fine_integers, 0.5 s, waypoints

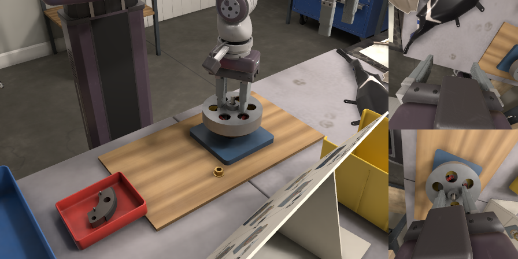R 436 57 105, 0 0 -100, 84 55 1, 40. L 403 400 192, 1 1 -100, 18 -98 -1, 94. Base. Camera 1022 -412 596, -68 42 -60, 54 84 -2
43638,5699,10511,14959,27603,103,4029,40292,39991,19245,-31225,-2784,-172,9400,0,0,0

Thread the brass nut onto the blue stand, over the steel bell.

44579,4652,14643,14969,27598,132,2820,40313,40000,19247,-31227,-2783,-171,9400,0,14,2
